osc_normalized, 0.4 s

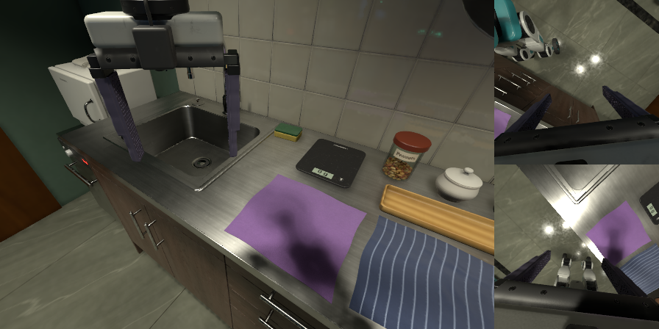R 437 58 1181, 0 0 -100, 0 -100 0, 128. L 314 433 1160, 0 0 -100, 0 100 0, 128. Base. Head -5 38. Camera 156 -8 1364, 78 -7 -62, -9 -100 0

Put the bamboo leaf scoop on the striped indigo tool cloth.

[-0.001, 0.005, -0.002, 0.000, 0.000, 0.000, -1.00, -0.005, 0.006, 0.003, 0.000, 0.000, 0.000, -1.00, 0.042, -0.003, -0.107, 0.000, 0.000]
